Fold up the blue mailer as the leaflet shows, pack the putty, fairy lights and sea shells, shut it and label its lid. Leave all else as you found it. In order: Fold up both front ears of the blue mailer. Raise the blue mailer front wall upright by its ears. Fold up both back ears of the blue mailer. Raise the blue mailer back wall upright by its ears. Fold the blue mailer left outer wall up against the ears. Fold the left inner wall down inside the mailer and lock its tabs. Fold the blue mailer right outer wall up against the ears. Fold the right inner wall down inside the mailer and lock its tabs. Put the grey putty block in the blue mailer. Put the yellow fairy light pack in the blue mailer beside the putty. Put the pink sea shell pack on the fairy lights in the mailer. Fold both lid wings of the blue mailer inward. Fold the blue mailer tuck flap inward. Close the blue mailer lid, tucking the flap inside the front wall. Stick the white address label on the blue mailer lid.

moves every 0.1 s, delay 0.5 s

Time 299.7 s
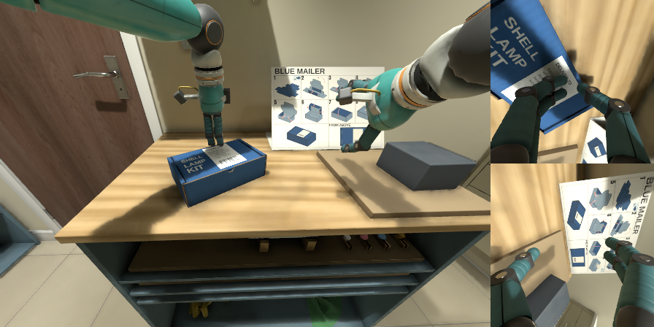C531 R562526340503556583502417556100t500440645i512557647m488557647e612443271 L485543356498598521492479597014t500516646i512485647m488485647e438472289 E500531

L503501494500485500500
L503502496500491500500
L502504497
L500507498
L500510499
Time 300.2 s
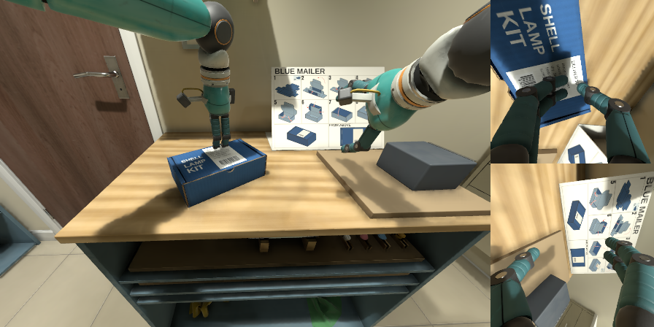C531 R562526340503556583502417556100t500440645i512557647m488557647e612444271 L486543353492598519463479591013t500516646i512486647m488486646e440472289 E500531

L500511500e502502500
L500509500e502501500
hold
L499507501i500497501
Lm500498502
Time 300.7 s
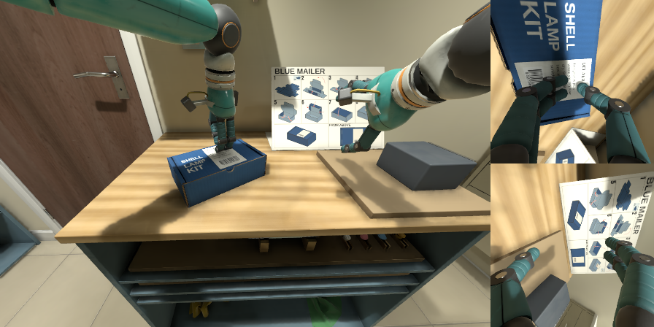C531 R562526340503556583502417556100t500440645i512557647m488557647e611444271 L487544351489598518451479584013t500516646i512486647m488486646e441473289 E500531

Li500495502m500497502
L498505501
L499498501i500494503m500496503
L498491500500500500500i500493503
L494491493i500494502m500496502
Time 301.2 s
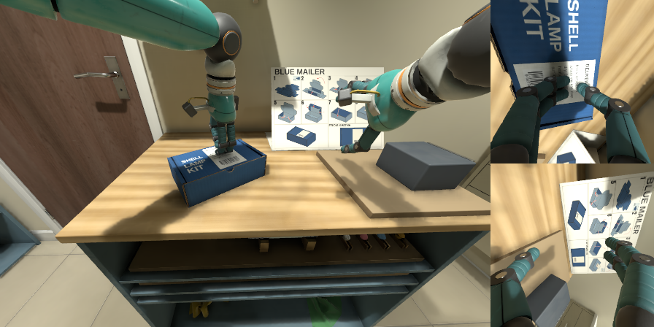C531 R562526340503556583502417556100t500440645i512557647m488557647e611444271 L488546350489598518451479585011t500516646i512489645m488488645e442474289 E500531

L490495487i500499500m500500499
L492504489i500502499m500501499
L497510496i500503499
L500511500
L500509500m500501500
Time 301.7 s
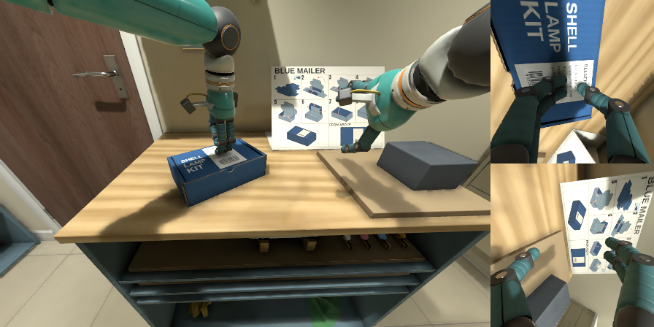C531 R562526340503556583502417556100t500440645i512557647m488557647e611444271 L487544350489598518451479585015t500516646i512483648m488484648e441473289 E500531

hold
Li500499501
Li500498501m500497501
Li500497502
L498504502t500504500i500492502m500492502
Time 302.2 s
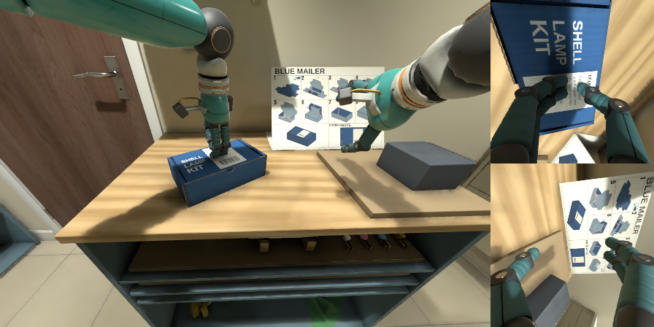C531 R562526340503556583502417556100t500440645i512557647m488557647e611444271 L485546346489598518451479585013t500516646i512486646m488486646e435473289 E500531

L498494502t500512500i500481502m500481502
L498481501t500520500i500470501m500470501
L496471496501501500500t500521500i500470499m500470499
L492470490500502500500i500485499m500485499
L486474483500504500500i500496500m500496500
L482476479500505500500i500502500m500502500e469481493
L480477477499505500500e469481491
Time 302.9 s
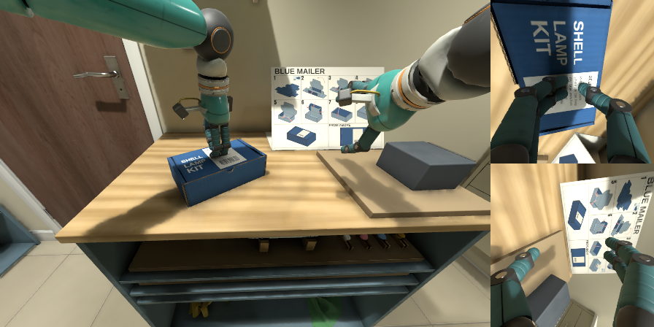C531 R562527340503556583502417556100t500440645i512557647m488557647e611444271 L484546346489598517451480585020t500520646i512482647m488483646e435473289 E500531

L480476477499505500500t500501500i500502500
L481476477500505500500m500501500
L480477477499505500500
L480477477499505500500
L482478479500505500500
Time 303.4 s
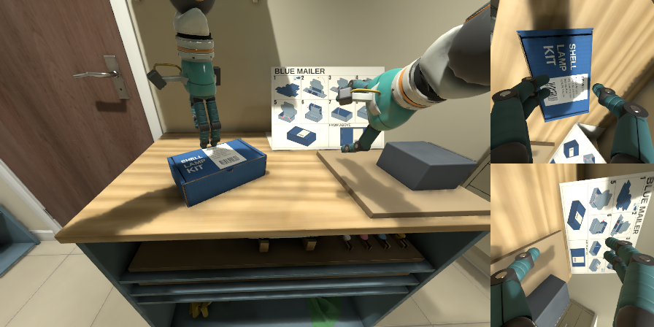C531 R562526340503556583502417556100t500440645i512557647m488557647e612444271 L479531339490598519456479587065t500540646i512458647m488458647e423464287 E500531

L489486486
hold
hold
hold
hold
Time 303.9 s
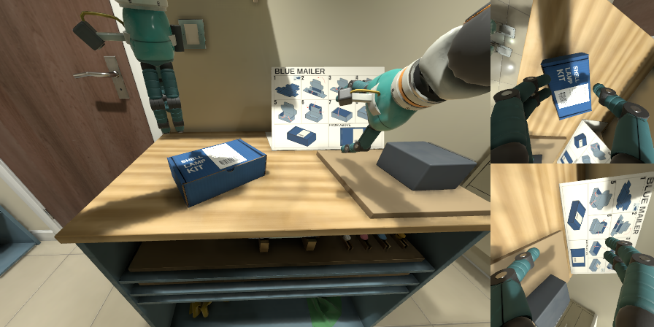C531 R562526340502556583502417556100t500440645i512557647m488557647e612444271 L468518327492598520464479591064t500541646i512460647m488460646e407455279 E500531

hold
hold
hold
hold
hold
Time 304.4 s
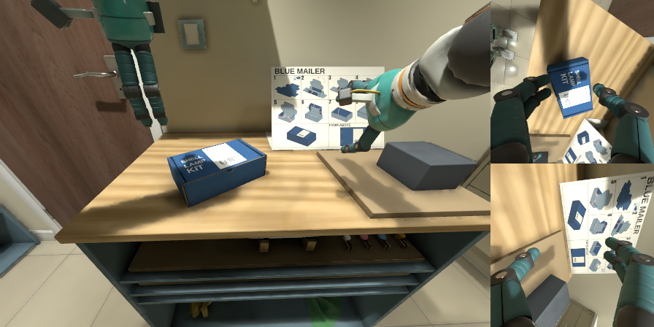C531 R562526340503556583502417556100t500440645i512557647m488557647e611444271 L465514323493598520466479592064t500541646i512460647m488460646e403453277 E500531

hold
hold
hold
hold
hold
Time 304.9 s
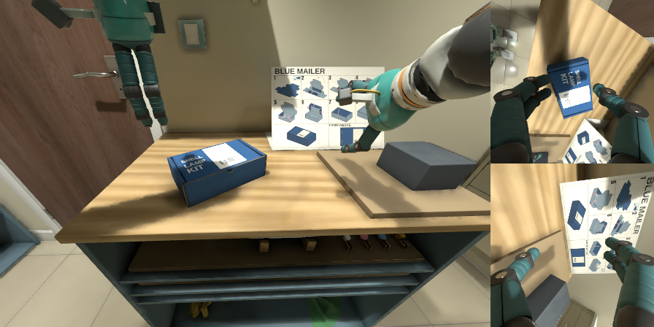C531 R562526340503556583502417556100t500440645i512557647m488557647e611444271 L465514323493598520466479592064t500541646i512460647m488460646e403453277 E500531

hold
hold
hold
hold
hold
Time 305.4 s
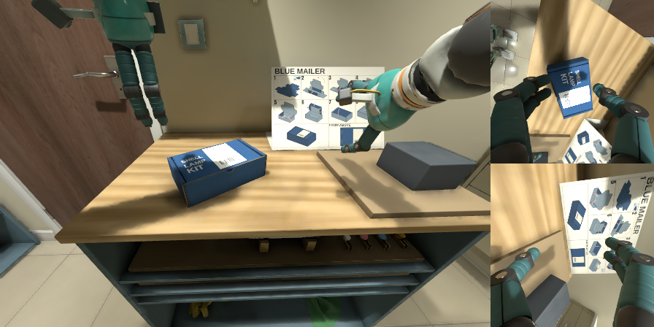C531 R562526340503556583502417556100t500440645i512557647m488557647e611444271 L465514323493598520466479592064t500541646i512460647m488460646e403453277 E500531

done
